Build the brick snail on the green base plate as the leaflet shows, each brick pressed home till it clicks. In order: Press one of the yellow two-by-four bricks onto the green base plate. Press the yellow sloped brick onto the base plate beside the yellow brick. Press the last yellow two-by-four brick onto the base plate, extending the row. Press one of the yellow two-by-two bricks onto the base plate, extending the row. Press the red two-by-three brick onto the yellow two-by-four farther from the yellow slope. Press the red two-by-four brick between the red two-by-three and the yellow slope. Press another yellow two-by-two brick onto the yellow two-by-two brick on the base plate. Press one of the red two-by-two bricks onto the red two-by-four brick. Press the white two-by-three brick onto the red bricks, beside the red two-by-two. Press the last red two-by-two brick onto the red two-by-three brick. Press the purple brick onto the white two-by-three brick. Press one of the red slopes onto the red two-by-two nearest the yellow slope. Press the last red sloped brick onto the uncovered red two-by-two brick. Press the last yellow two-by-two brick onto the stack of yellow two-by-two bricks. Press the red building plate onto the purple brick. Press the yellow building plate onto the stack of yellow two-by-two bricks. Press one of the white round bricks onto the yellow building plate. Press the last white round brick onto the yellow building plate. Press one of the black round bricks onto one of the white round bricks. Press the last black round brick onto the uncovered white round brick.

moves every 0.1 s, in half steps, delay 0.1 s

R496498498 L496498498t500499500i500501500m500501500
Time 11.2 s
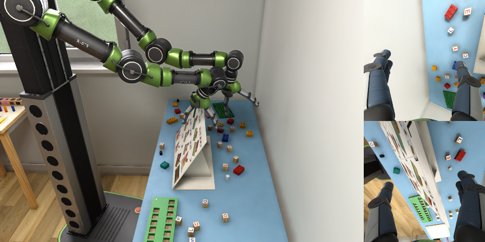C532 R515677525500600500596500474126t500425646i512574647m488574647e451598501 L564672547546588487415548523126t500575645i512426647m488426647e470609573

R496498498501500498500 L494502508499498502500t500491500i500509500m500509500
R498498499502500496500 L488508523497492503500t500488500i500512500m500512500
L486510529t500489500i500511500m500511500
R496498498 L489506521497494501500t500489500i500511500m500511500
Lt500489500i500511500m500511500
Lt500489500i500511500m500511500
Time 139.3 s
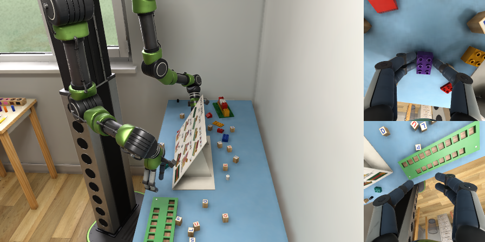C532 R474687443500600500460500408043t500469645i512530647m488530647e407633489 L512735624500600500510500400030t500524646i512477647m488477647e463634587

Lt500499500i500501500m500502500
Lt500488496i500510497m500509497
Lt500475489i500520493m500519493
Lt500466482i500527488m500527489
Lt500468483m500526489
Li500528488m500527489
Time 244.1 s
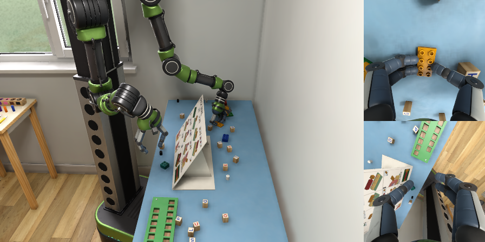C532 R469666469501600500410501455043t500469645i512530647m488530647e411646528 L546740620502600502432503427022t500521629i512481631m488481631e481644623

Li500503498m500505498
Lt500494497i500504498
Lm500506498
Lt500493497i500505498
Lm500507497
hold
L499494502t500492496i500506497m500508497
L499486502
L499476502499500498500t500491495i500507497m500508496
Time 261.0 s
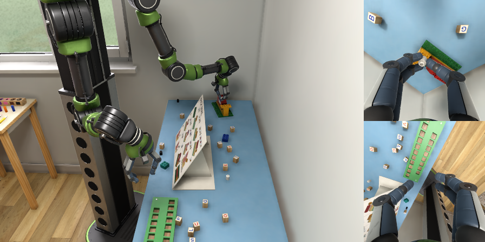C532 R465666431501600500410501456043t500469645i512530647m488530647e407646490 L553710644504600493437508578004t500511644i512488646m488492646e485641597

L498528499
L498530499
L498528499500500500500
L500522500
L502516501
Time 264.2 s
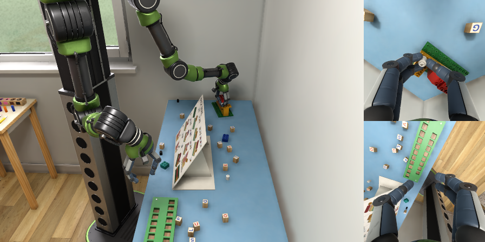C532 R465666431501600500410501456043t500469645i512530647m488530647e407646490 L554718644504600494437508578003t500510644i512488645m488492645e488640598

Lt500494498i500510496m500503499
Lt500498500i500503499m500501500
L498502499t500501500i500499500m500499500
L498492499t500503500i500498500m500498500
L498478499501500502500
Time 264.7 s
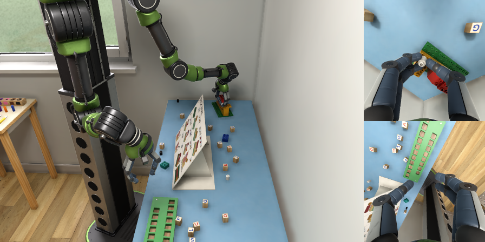C532 R465667431501600500410501456043t500469645i512530647m488530647e407646490 L554718644504600494437508578006t500511644i512486646m488491646e488640598

L501462498509500506500
L504450493517500513500m500499500
L511454480528500520500
L518464470533500525500
L518478472526500519500
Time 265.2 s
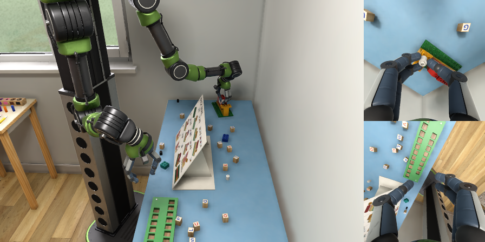C532 R465666431501600500410501456043t500469645i512530647m488530647e407646490 L556711642495600506438492578009t500514644i512485646m488489646e490639595

L511488482515500512500
hold
hold
hold
hold
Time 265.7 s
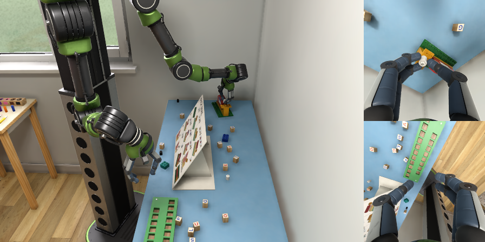C532 R465666431501600500410501456043t500469645i512530647m488530647e407646490 L557709641490599513438483577009t500514644i512485646m488489646e493638594

hold
hold
hold
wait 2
Lt500499502i500503501m500500501
hold
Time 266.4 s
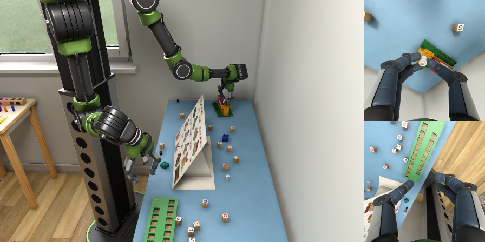C532 R465666431501600500410501456043t500469645i512530647m488530647e407646490 L557709640490599513438484577009t500514644i512485646m488489646e493638594

L499498498
Lt500498498i500501499m500502499
Lt500495497i500503498m500504498
Lt500498498i500501499m500502499
Lt500495498i500505498m500504499
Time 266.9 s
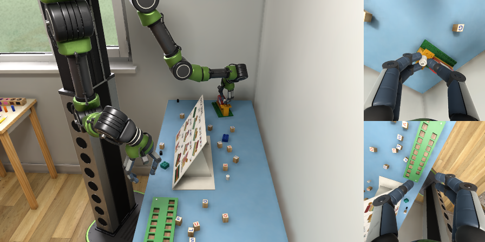C532 R465666431501600500410501456043t500469645i512530647m488530647e407646490 L557709640490599513438484577007t500512644i512486646m488490646e493638594

Lt500494498i500507498m500505499
Lt500493498i500508498
hold
hold
Li500508497
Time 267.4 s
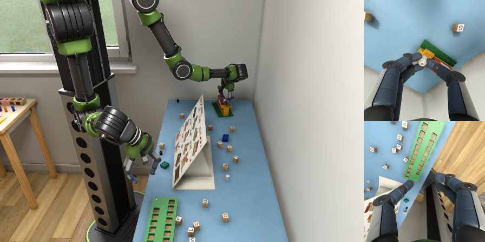C532 R465666431501600500410501456043t500469645i512530647m488530647e407646490 L557709640490599513438484577004t500511644i512487647m488492646e493638594

hold
L495502503495500497500t500495498i500507497
L492504508487500493500m500502499
L488508515478500488500
L484512521471500484500i500506498
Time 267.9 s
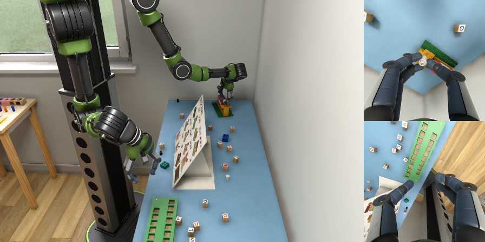C532 R465666431501600500410501456043t500469645i512530647m488530647e407646490 L556710641492599507438490578004t500511644i512487646m488492646e492639595

L484512523470500482500
L484512521471500484500
L488508513478500488500
L492504508487500493500
hold
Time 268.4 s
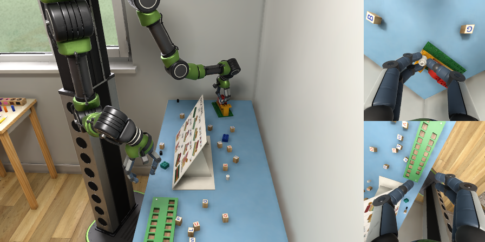C532 R465666431501600500410501456043t500469645i512530647m488530647e407646490 L554713644502599490438509578005t500511644i512487647m488492646e488640598

hold
hold
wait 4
Li500507497
hold
hold
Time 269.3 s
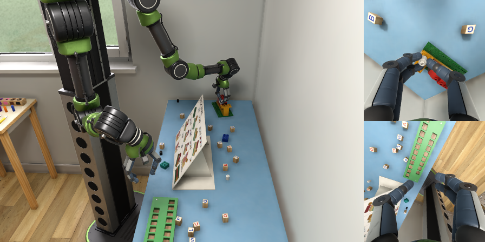C532 R465666431501600500410501456043t500469645i512530647m488530647e407646490 L554713644502599489438510578004t500511644i512487646m488492646e488640598

L496508499502500501500
L496518499
L496522499i500508497
L498520499
L500514500
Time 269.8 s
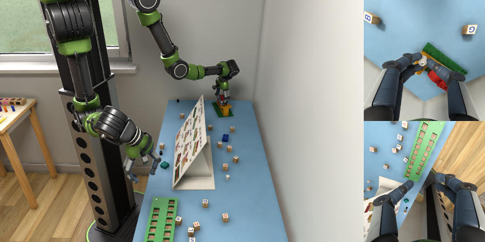C532 R465666431501600500410501456043t500469645i512530647m488530647e407646490 L554716644502599490438509578004t500511644i512487646m488492646e488640599

L500510500
L500506500
L500504500
L500504500
hold
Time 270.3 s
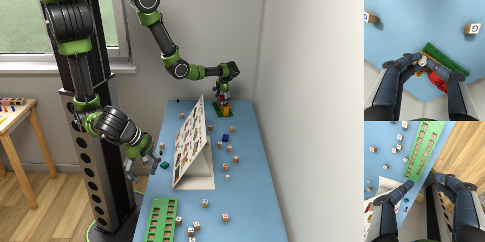C532 R465666431501600500410501456043t500469645i512530647m488530647e407646490 L554718644502599490438509578004t500511644i512487646m488492646e489639599

hold
hold
L498502501
L498504499
L498506499
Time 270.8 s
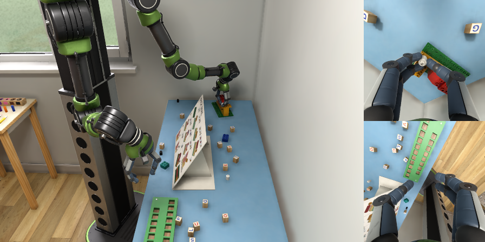C532 R465666431501600500410501456043t500469645i512530647m488530647e407646490 L555718644502599490438509578004t500511644i512487646m488492646e490639599

Lt500496499i500507498
L498504499t500499500i500502500m500501500
L498500499t500501500i500499500m500499500
Lt500503500i500498500m500498500
L498498499t500504500i500497500m500496500
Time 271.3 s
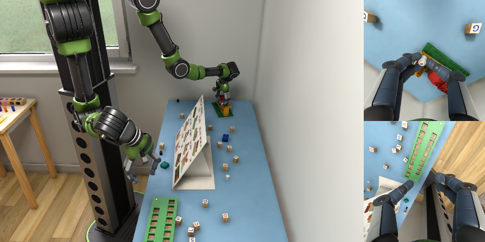C532 R465667431501600500410501456043t500469645i512530647m488530647e407646490 L555718644502599490438509578006t500512644i512485647m488491646e490639599

L498488501t500505501i500496500m500495500
L498474499502500501500t500508501i500495499m500490500
L499460496511500505500t500506501i500497500m500492501
L503454490522500512500t500500501i500502500m500498501
L510458476533500517500
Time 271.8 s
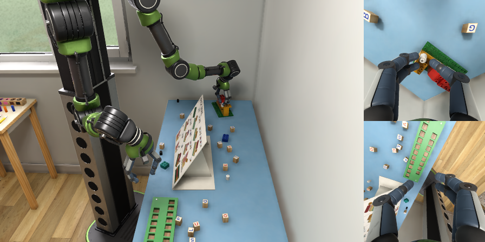C532 R465666431501600500410500456043t500469645i512530647m488530647e407646490 L555714644501600493438506578021t500519645i512481646m488482646e489639598

L517466465540500521500
L516478469531500516500t500499500i500502500
hold
L504494493507500504500
hold
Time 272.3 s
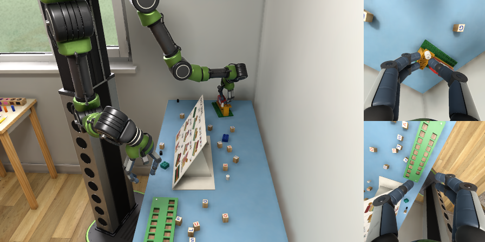C532 R465667431501600500410500456043t500469645i512530647m488530647e407646490 L557709640490599512438484577015t500517646i512484647m488484647e493639594

hold
hold
L496508499
L496516499
L496520499
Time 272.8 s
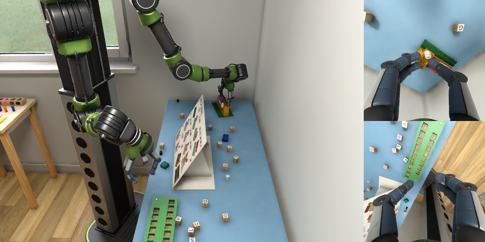C532 R465666431501600500410501456043t500469645i512530647m488530647e407646490 L557710640490599513438483577015t500517646i512484647m488484647e493638594

L498520499
L498518501
L498518501
L498516501
L498516499
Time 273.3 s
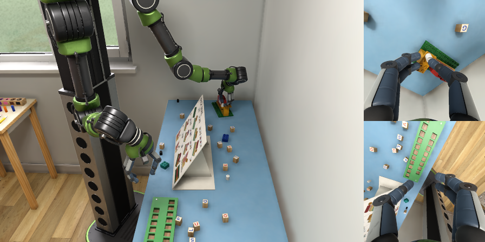C532 R465666431501600500410501456043t500469645i512530647m488530647e407646490 L557714640490599513438483577015t500516645i512484647m488484647e494638595

L498512499
hold
L498504499
L500498500
L500492500
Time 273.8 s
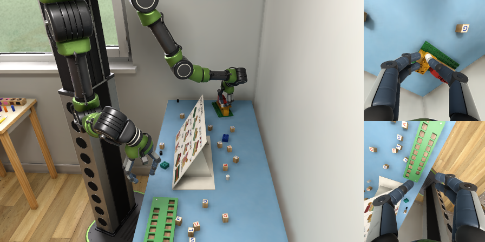C532 R465667431501600500410501456043t500469645i512530647m488530647e407646490 L557715640490599513438483577015t500517645i512484647m488484647e495638595

L500486500
L498474499
L498464499
L496468499
hold
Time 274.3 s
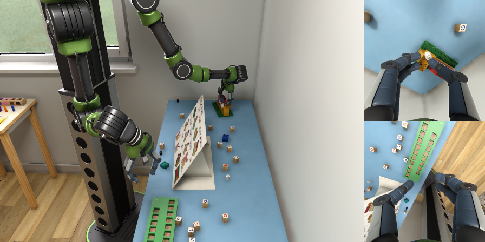C532 R465666431501600500410500456043t500469645i512530647m488530647e407646490 L557711640490599513438484577015t500517646i512484647m488484647e494638594

hold
hold
hold
L499486489t500504500i500496500m500496500
L500476475503498497500t500506500i500494500m500494500
L504476443505490487500t500506500i500494500m500494500
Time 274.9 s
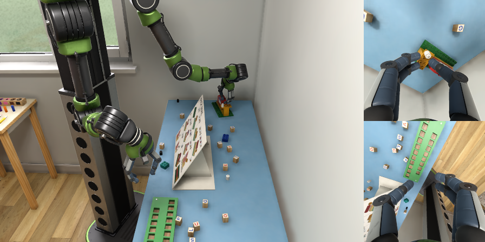C532 R465666431501600500410500456043t500469645i512530647m488530647e407646490 L557708639490599513438484577020t500520646i512482647m488482647e492639593

L509486411508482475500
L510502383508474463500
L510512366506468454500
L510518358500462452500
L512520357491458454500
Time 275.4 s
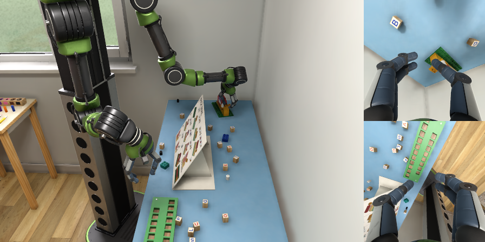C532 R465666431501600500410500456043t500469645i512530647m488530647e407646490 L560708617511598518423497564028t500523646i512478647m488478647e482643586

L512522357484456459500
L514522359476454465500
L514522359470450474500
L512522358466448481500
L508522357464446489500
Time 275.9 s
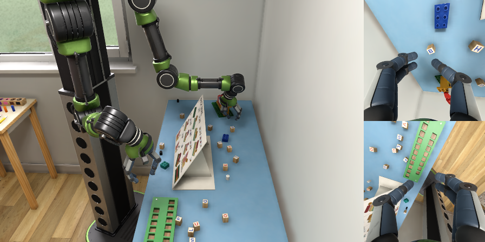C532 R465666431501600500410501456043t500469645i512530647m488530647e407646490 L564713589529595511409523535028t500523646i512478647m488478647e478644582

L502522356462446494500
L494522356464444503500
L488522356466444510500
L479522358471444517500
L471522358473444524500
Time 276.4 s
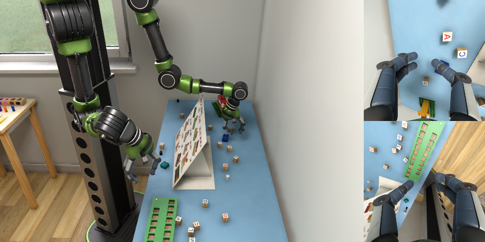C532 R465666431501600500410501456043t500469645i512530647m488530647e407646490 L563717560525597501403525494028t500523646i512478647m488478647e482643578

L464522359479444526500
L462520358483444527500
L460520359489446526500
L460520359493448525500
L460520359498452522500
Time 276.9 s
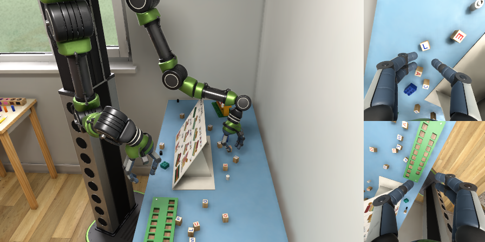C532 R465666431501600500410501456043t500469645i512530647m488530647e407646490 L555722532509600498410507456028t500523646i512478647m488478647e489640571

L459522361501454519500
L462520368501460513500
L465518381500466508500
L471514406499476504500
L477510430498484501500
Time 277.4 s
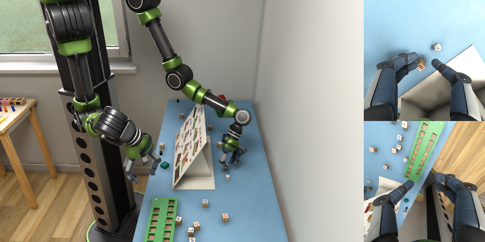C532 R465667431501600500410501456043t500469645i512530647m488530647e407646490 L548726507500600501424500435028t500523646i512478647m488478647e493636561

L486504459498490499500
hold
hold
hold
hold
hold
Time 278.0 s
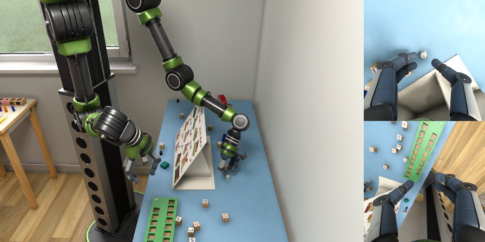C532 R465667431501600500410501456043t500469645i512530647m488530647e407646490 L546727502500600500427500431028t500523646i512478647m488478647e493636558

hold
L499500502
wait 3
L499510502
L499522502
L498532501
L498536499
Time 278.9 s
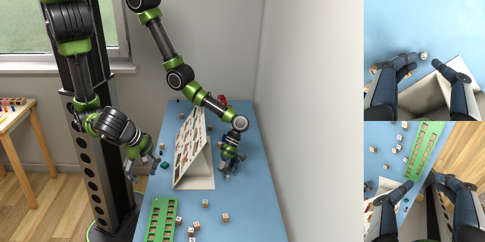C532 R465666431501600500410501456043t500469645i512530647m488530647e407646490 L546729502500600500427500431028t500523646i512478647m488478647e494635558

L498534499
L498528501t500496500i500504500m500505500
L499520502t500491500i500508500m500508500
L498514501t500496499i500503499m500503499
Lt500497500i500503500m500503500
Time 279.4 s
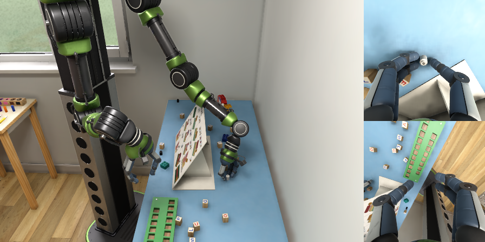C532 R465667431501600500410501456043t500469645i512530647m488530647e407646490 L546735502500600500427500431018t500518646i512482647m488483647e499632555

Lt500495500i500505500m500505500
Lt500496500i500504500m500504500
Lt500495500i500505500m500505500
Lt500496499i500503499m500503499
Lt500492497i500506498m500507498
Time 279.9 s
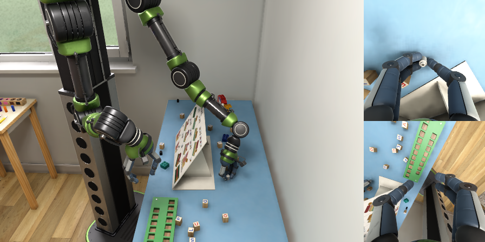C532 R465667431501600500410501456043t500469645i512530647m488530647e407646490 L546736502500600500427500431008t500513645i512487647m488488647e500631554

Lt500488494i500509496m500510496
Lt500489495
L499496502i500509497
L499482502
L499464504i500510497
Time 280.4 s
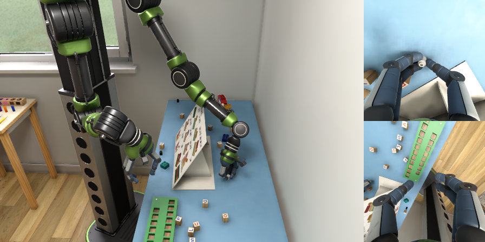C532 R465667431501600500410501456043t500469645i512530647m488530647e407646490 L546735502500600500427500431003t500510644i512489646m488490646e499631554

L499438518i500510496
L504418540
L510418575
L514432607
L516452628
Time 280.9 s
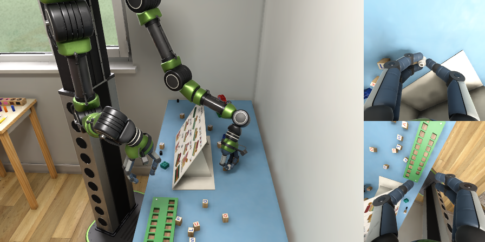C532 R465666431501600500410501456043t500469645i512530647m488530647e407646490 L548722511500600500427500431003t500510644i512489646m488491646e489639564

L519468641
L520478646
L520482646
L520484646
L518484645
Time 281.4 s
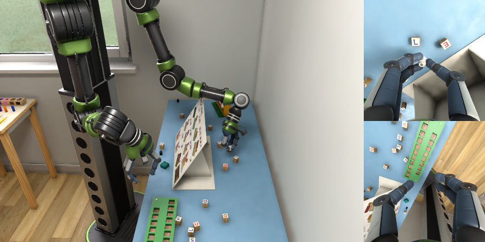C532 R465666431501600500410501456043t500469645i512530647m488530647e407646490 L551717536500600499427499431003t500510644i512489646m488491645e484642573

L520486646502498501500
L519486643502494501500
L520486639502482501500
L517486633502468501500
L516486622502458501500
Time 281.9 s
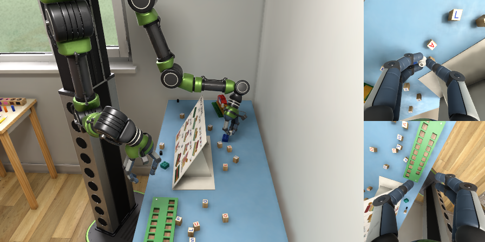C532 R465666431501600500410501456043t500469645i512530647m488530647e407646490 L556714567500600499433499426003t500510644i512489646m488491645e483643582

L515488611502452501500t500492497i500509496m500506498
L514488599504450501500
L511490592504450501500
L511490585504450501500
L511490584502450499500t500492497
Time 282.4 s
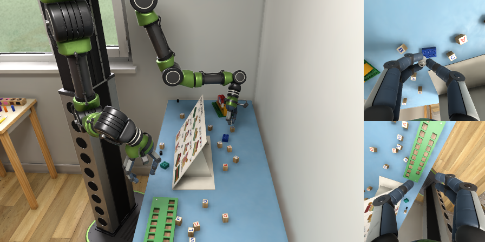C532 R465666431501600500410501456043t500469645i512530647m488530647e407646490 L559713587499600501461500408003t500510644i512489646m488491646e483643588

L510490581502450499500i500508497m500505498
L510490579502448499500t500493498
L509492579502448501500
L509492577502450501500t500493498i500507497
L509492577502450501500t500494498m500503499
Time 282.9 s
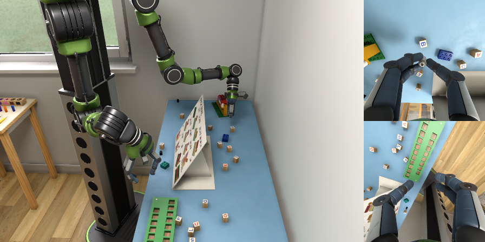C532 R465666431501600500410501456043t500469645i512530647m488530647e407646490 L561711601499600501492501400004t500511645i512489646m488491646e482643591

L509490577502450499500t500495498i500506497m500502499
L510490579502450499500t500496498i500505498m500501499
L510490581502450499500t500497499i500504499m500501500
L511490584502450499500m500503499
L512490588502450499500t500495498i500505498m500505498
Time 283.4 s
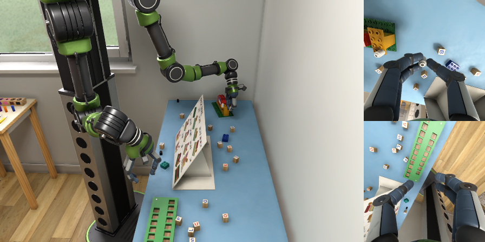C532 R465666431501600500410501456043t500469645i512530647m488530647e407646490 L564710617498600502526502403005t500511645i512489646m488489646e483642595

L513490594504450499500
L513494601504450501500m500504499
L513500602502454501500i500504498
L512508598502462499500m500504499
L509520577502474499500
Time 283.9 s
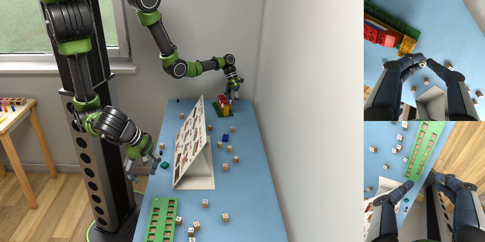C532 R465666431501600500410501456043t500469645i512530647m488530647e407646490 L567709638497600502558503419005t500511645i512490645m488489647e488639604

L504528549
L500522523
L500512508
hold
Lm500506498
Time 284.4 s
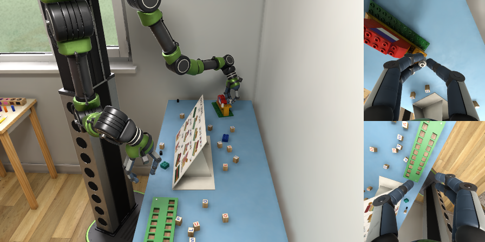C532 R465666431501600500410501456043t500469645i512530647m488530647e407646490 L568713644497600503563504423005t500511645i512490645m488489647e490637607

hold
Li500503499m500506497
hold
hold
L497498497t500494497i500504499m500505498
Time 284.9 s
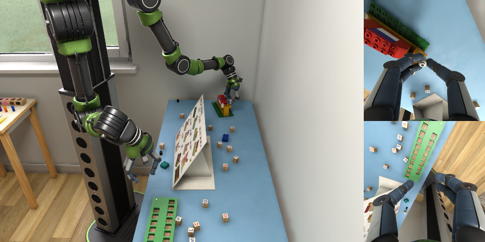C532 R465666431501600500410500456043t500469645i512530647m488530647e407646490 L568713645497600503563504423005t500511645i512490645m488490646e490637607

Lt500492496i500505498
Li500506498m500505498
Lt500491496i500508497m500507497
Lt500491496i500509497m500508497
Li500509496
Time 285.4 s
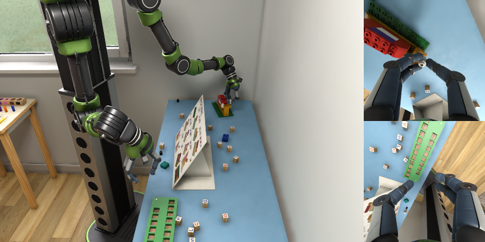C532 R465666431501600500410501456043t500469645i512530647m488530647e407646490 L568713644497600503563504423004t500510644i512490646m488490646e490637607

Lt500491496
Lm500509496
L498502499
L500510500502500501500
L499516502503500503500
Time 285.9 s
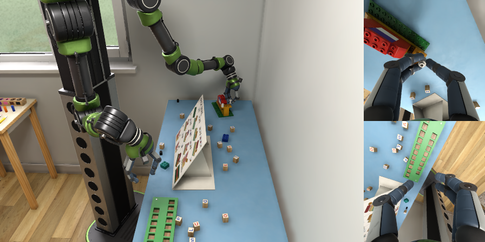C532 R465666431501600500410501456043t500469645i512530647m488530647e407646490 L568714644497600503563504423003t500510644i512491645m488489646e490637607

L498518499
L496514499
L496510499
L495506497
L495506497
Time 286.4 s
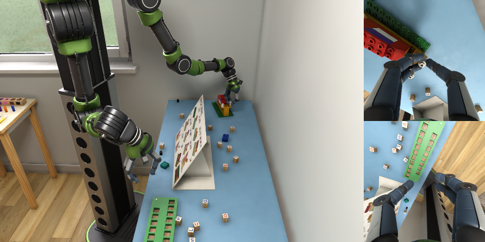C532 R465666431501600500410500456043t500469645i512530647m488530647e407646490 L568717644496600504563506423003t500510644i512491645m488490646e491637607

hold
L496504499
hold
hold
hold
L498498499
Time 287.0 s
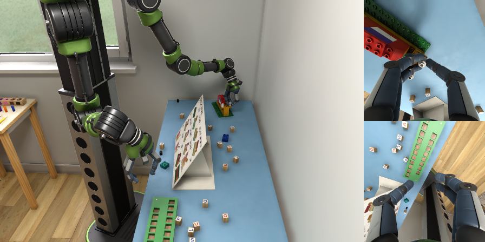C532 R465666431501600500410501456043t500469645i512530647m488530647e407646490 L567718644496600505563506423003t500510644i512491645m488490646e491637607

L498496499
L498494501498500499500
L499494502497500497500
hold
L498498499
L496500499
L496502499
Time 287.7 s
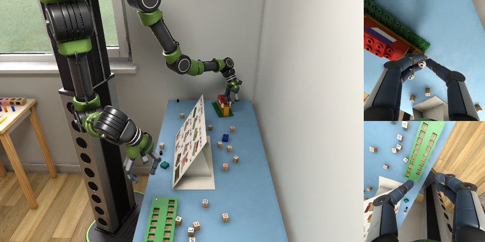C532 R465666431501600500410501456043t500469645i512530647m488530647e407646490 L568717644497600503563504423003t500510644i512491645m488490646e491637607

L496502499
hold
hold
hold
L499494498
